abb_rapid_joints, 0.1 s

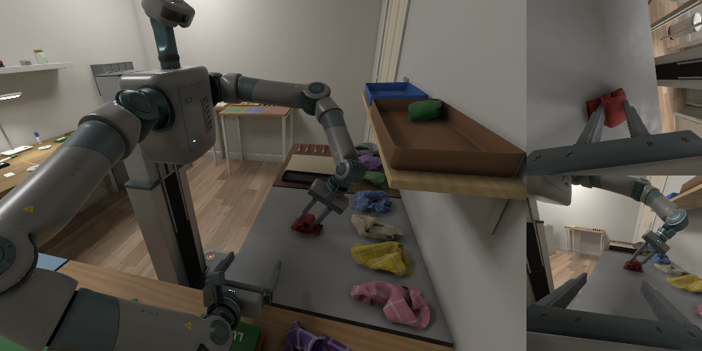R joints 42 77 -85 99 -13 59 -127, 401 -303 854, 0 97 -24, 100 0 -1, 125. L joints 87 2 -120 71 -56 76 -36, 510 -27 798, -50 5 -87, -86 7 50, 41. Torso joints 716. Camera 591 -768 1377, -27 85 -46, 96 28 -5
T_ROB_R: MoveAbsJ [42.3,76.9,-85.0,99.2,-13.1,58.9,-126.9], vmax, fine, tool0;
T_ROB_R: g_MoveTo 125.4;
T_ROB_L: MoveAbsJ [86.5,1.8,-120.1,71.5,-56.3,76.4,-36.3], vmax, fine, tool0;
T_ROB_L: g_MoveTo 40.9;
Set_torso [715.6];

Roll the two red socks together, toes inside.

T_ROB_L: MoveAbsJ [91.0,3.4,-122.3,81.9,-64.1,66.1,-27.8], vmax, fine, tool0;
T_ROB_L: g_MoveTo 46.9;
